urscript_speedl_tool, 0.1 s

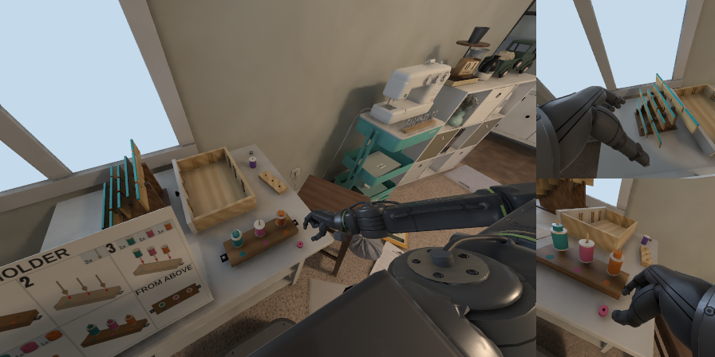R 132 528 277, -34 93 -16, -44 -1 90, 17, tips 12 18 105, 13 60 106, 5 36 62, -8 34 55, -18 33 50. L -500 231 163, 37 87 34, 68 0 -73, 81, tips 13 10 103, 18 -89 104, 3 -90 105, -11 -90 102, -24 -88 86. Base. Head -26 46. Camera 602, 0 72 70, 100 0 0

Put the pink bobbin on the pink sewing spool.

speedl(in_tool([-0.001, -0.003, 0.099, 0.00, -0.03, 0.03]), a=5) # right
rq_move(198) # right
set_thumb([0.000, 0.000, 0.000]) # right
set_index([0.000, 0.000, 0.000]) # right
set_middle([0.000, 0.000, 0.000]) # right
set_ring([0.000, 0.000, 0.000]) # right
set_little([0.000, 0.000, 0.000]) # right
speedl(in_tool([0.000, 0.000, 0.000, 0.00, 0.00, 0.00]), a=5) # left
rq_move(0) # left
set_thumb([0.000, 0.000, 0.000]) # left
set_index([0.000, 0.000, 0.000]) # left
set_middle([0.000, 0.000, 0.000]) # left
set_ring([0.000, 0.000, 0.000]) # left
set_little([0.000, 0.000, 0.000]) # left
set_base([0.000, 0.000, 0.00])
set_head([0.00, 0.00])
